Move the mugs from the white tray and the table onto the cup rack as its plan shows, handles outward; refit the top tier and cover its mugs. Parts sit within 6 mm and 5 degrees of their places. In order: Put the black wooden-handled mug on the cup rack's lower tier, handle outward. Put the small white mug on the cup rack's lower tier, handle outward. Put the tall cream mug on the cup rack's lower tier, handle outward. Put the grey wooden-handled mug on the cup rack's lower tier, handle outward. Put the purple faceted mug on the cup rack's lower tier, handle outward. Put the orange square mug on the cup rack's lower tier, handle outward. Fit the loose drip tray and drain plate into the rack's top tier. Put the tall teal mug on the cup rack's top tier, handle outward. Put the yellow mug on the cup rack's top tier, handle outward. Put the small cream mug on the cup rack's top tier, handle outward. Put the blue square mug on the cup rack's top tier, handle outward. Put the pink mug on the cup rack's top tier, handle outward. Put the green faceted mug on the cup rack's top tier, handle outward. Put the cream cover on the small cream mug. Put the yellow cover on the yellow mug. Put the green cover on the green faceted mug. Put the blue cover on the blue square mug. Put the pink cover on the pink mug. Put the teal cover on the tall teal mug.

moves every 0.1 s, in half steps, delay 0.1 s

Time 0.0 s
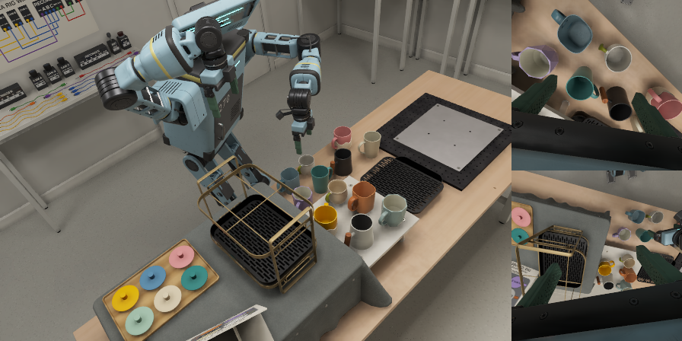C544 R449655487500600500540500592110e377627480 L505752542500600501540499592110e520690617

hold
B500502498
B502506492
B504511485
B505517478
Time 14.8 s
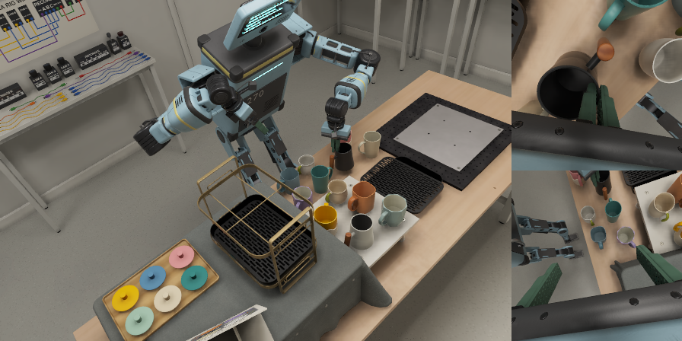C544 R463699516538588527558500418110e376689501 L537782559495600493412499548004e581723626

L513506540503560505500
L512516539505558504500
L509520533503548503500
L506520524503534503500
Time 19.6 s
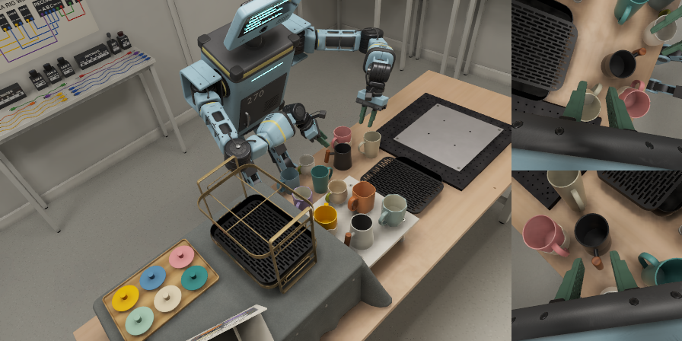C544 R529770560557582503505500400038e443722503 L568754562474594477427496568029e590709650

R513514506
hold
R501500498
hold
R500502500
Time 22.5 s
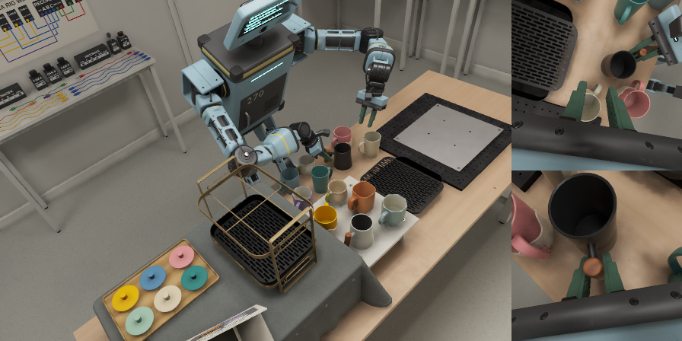C544 R532795562557582501502500400018e445737510 L568754562474594477427496568029e590709650

R489444488 L486504498500518500500
R474424478500496500500e479450466 L474508499501532498500
R462408468500494500500e464434456 L464514499503544497500e497498469
R450402457500492500500e445428454 L454516498501556496500
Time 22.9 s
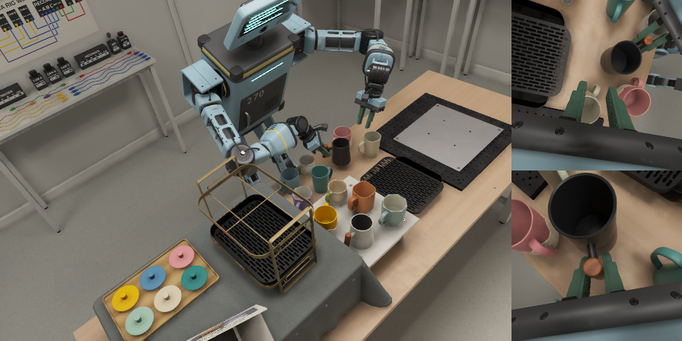C544 R528780558557582502504500400018e440726503 L564755562471594483440496580029e589710646

R440402450502490501500e425424455 L449516499501566496503
R434404445502490501500e411424459 L448518500502568494500
R431410442500490500500e399428467 L449520499501568493500
R425420437500490500500 L450520497500570494500
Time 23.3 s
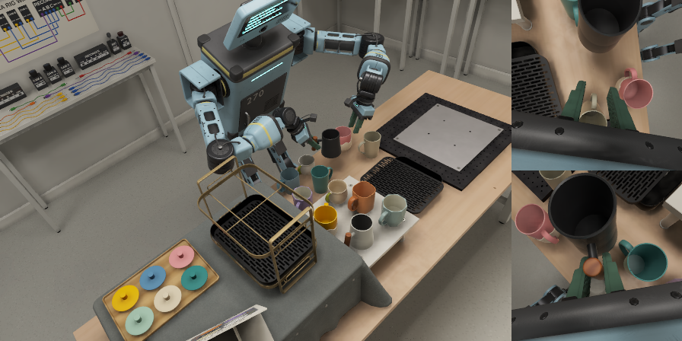C544 R516762549557582506510500401018e427714496 L554758561470595496479497598032e588710638

R417426430500492500500 L450516497498570496500
R411438425502494501500 L450518497498568496500
R410446424502494501500 L450518497498568496500
R408448423500494500500e361470532 L451518496497568495500
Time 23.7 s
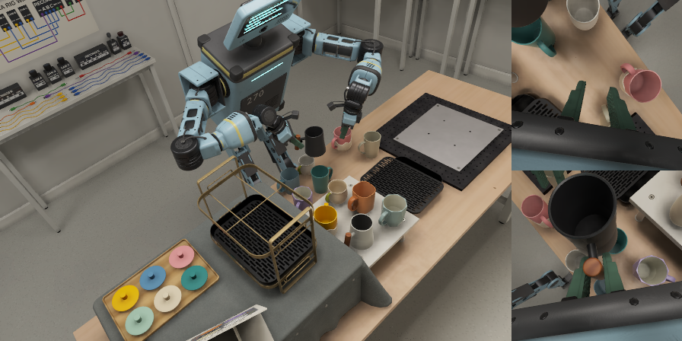C544 R498746534556582509517500401018e400702493 L543762561475596510531498595032e584712627

R407450421501496498500e370474545 L453518497495568496503
R405448420501496498500 L453518497495568496500
R405448420502494501500 L451518496497568497500
R405450420502494501500 L451518493496570499500
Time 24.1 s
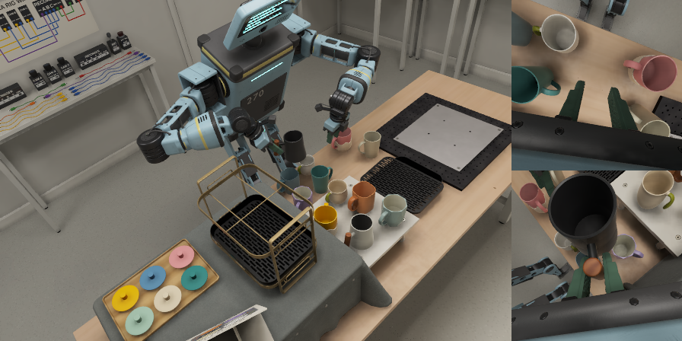C544 R478735518556582511520500402018e372697502 L533766560486597518574499567035e579713617

R410450421500494500500 L452518491494570498500
R417454430500496500500 L452518491494568498500
R428460439500496500500 L451516493494568500500
R448474456 L451518493494568500500
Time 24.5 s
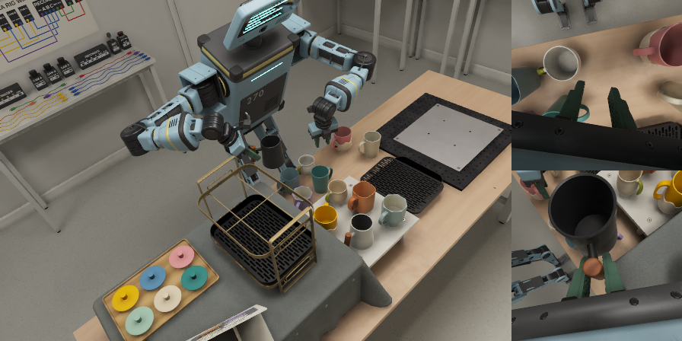C544 R459724502555582514524500403018e356696513 L522770558497598519598499521035e572715607

R468484470 L451518490494568500500
R486492486500500500500 L451518490496568502500
L452518491495568503500
L455516494495562503500
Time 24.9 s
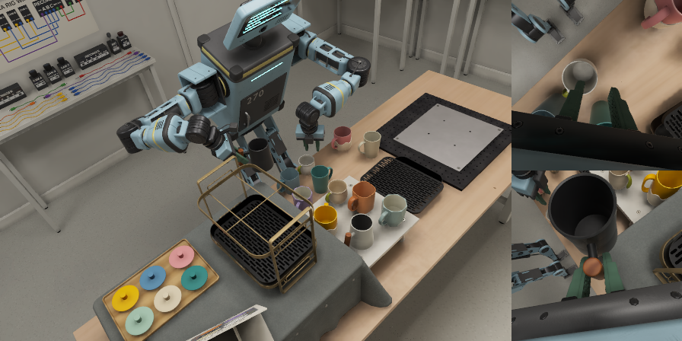C544 R451720495555582514526500403018e353696516 L512774556505599515595500470035e565715600

L461512493496552502503
L473510495499536502500
L484506497499522502500
L493504499499512502500
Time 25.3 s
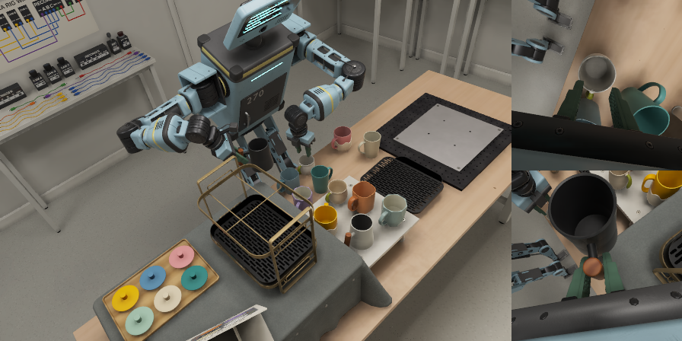C544 R451720495555582514526500403018e353696516 L504777555508599510576500436038e560716595

hold
hold
hold
hold
L494504492
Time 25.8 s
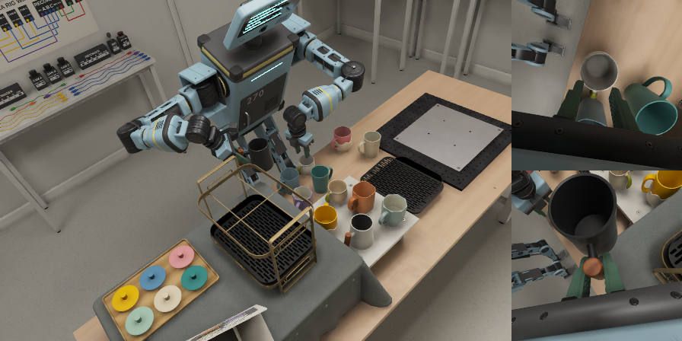C544 R451720495555582514526500403018e353696516 L503778554508599509573500432038e560716595

L487510484
L479522475
L475536471500498500500
L479550475
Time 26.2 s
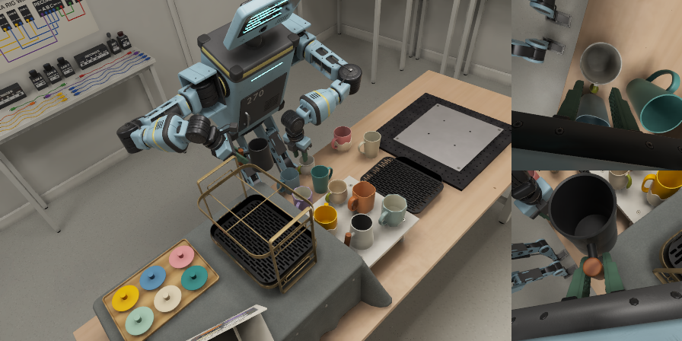C544 R451720495555582514526500403018e353696516 L499781550508599509573500432038e556717592

L487558484
L495556493
L498546499
L499538502
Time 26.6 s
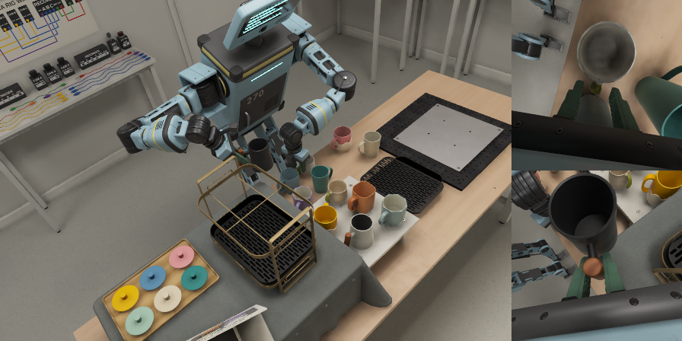C544 R451720495555582514526500403018e353696516 L497793547508599509574500432038e551723590

L500530500
L502520501
L502512501
hold
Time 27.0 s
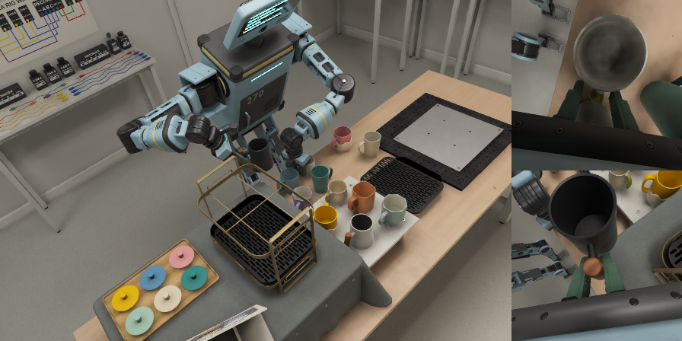C544 R451720495555582514526500403018e353696516 L497799548508599509574500432038e550727591

hold
L500500500500500500461
hold
hold
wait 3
